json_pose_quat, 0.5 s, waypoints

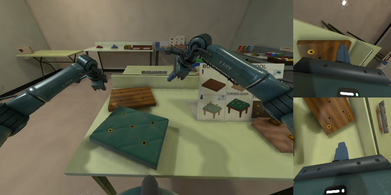R 609 -109 985, 45 32 -83, 89 -11 44, 0. L 641 281 904, 51 8 -86, 84 19 51, 0. Base. Camera 118 2 1203, 82 2 -57, 3 -100 0
{"right": {"position": [0.609, -0.109, 0.985], "rotation": [0.042, 0.689, 0.665, 0.286], "gripper": 0.000}, "left": {"position": [0.641, 0.281, 0.904], "rotation": [0.179, 0.605, 0.751, 0.195], "gripper": 0.000}, "base": [0.000, 0.000, 0.000]}

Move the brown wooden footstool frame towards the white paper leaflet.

{"right": {"position": [0.694, -0.053, 0.916], "rotation": [0.137, 0.633, 0.726, 0.233], "gripper": 0.001}, "left": {"position": [0.643, 0.281, 0.897], "rotation": [0.175, 0.603, 0.752, 0.200]}}
